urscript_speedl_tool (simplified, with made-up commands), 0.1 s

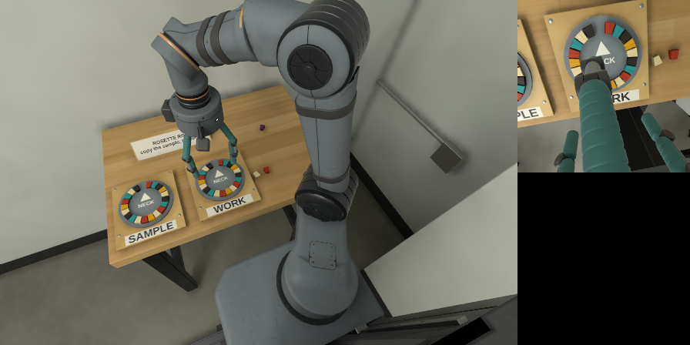R -124 521 396, 0 100 0, 57 -1 82, 100. Base. Head -22 56. Camera 681, 0 83 56, 100 0 0

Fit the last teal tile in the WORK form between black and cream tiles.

halt
